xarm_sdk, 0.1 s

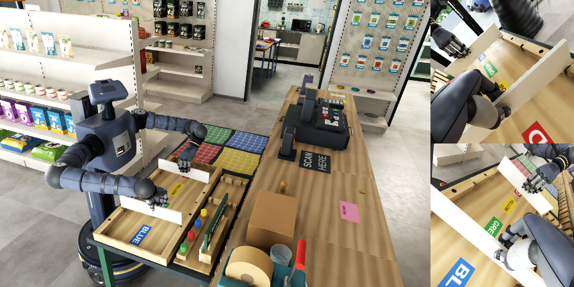R 505 -287 107, -3 3 -100, -21 98 3, 1, tips 15 39 124, 20 57 126, 4 55 125, -13 53 121, -27 51 109. L 469 42 89, -5 -11 -99, 18 98 -11, 1, tips 15 -38 123, 21 -55 126, 4 -54 125, -13 -51 122, -27 -50 108. Base. Camera 1049 -1034 929, -31 82 -49, 92 38 5
right.set_servo_cartesian([504.6, -287.1, 106.9, 178.1, -1.4, -168.0])
right.set_gripper_position(13)
right.move_thumb(14.8, 39.2, 124.1)
right.move_index(20.0, 56.6, 125.6)
right.move_middle(4.2, 54.6, 124.7)
right.move_ring(-12.6, 52.5, 121.3)
right.move_little(-26.9, 51.1, 108.7)
left.set_servo_cartesian([469.2, 42.1, 88.7, -173.4, -1.4, 169.4])
left.set_gripper_position(12)
left.move_thumb(15.5, -38.1, 123.4)
left.move_index(20.7, -55.4, 126.2)
left.move_middle(4.2, -53.5, 124.9)
left.move_ring(-12.7, -50.6, 121.5)
left.move_little(-27.4, -49.9, 108.3)
base.move(0.0, 0.0, 0.0)

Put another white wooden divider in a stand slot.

right.set_servo_cartesian([504.7, -287.3, 104.7, 178.3, -1.9, -168.0])
right.set_gripper_position(0)
right.move_thumb(16.7, 75.1, 104.2)
right.move_index(19.7, 29.6, 111.7)
right.move_middle(4.7, 44.5, 119.4)
right.move_ring(-11.8, 49.1, 119.4)
right.move_little(-26.8, 51.0, 108.6)
left.set_servo_cartesian([469.4, 41.9, 88.6, -173.1, -1.1, 169.9])
left.set_gripper_position(0)
left.move_thumb(13.9, -72.2, 105.4)
left.move_index(19.0, -28.9, 112.3)
left.move_middle(4.6, -45.8, 121.2)
left.move_ring(-12.1, -45.4, 118.7)
left.move_little(-27.1, -49.6, 108.2)
